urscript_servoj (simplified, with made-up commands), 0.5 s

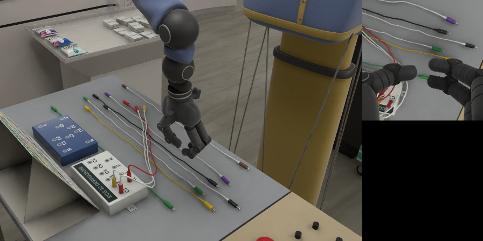R joints 91 16 -113 98 -69 5 77, 673 13 154, -14 -2 -99, -7 100 0, 16, tips 0 -20 159, 15 18 160, -15 19 160. Torso joints 929. Base. Camera 1382 607 836, -64 -55 -54, -67 75 3
servoj([1.5879, 0.2872, -1.9753, 1.7185, -1.2102, 0.0906, 1.3457])
rq_move(228)
set_thumb([0.000, -0.020, 0.159])
set_index([0.015, 0.018, 0.160])
set_middle([-0.015, 0.019, 0.160])
set_torso([0.929])
set_base([0.000, 0.000, 0.0000])

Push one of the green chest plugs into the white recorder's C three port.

servoj([1.6176, 0.2021, -2.0605, 1.7708, -1.1448, -0.0130, 0.7115])
rq_move(229)
set_torso([0.924])
set_base([0.000, 0.000, -0.0004])
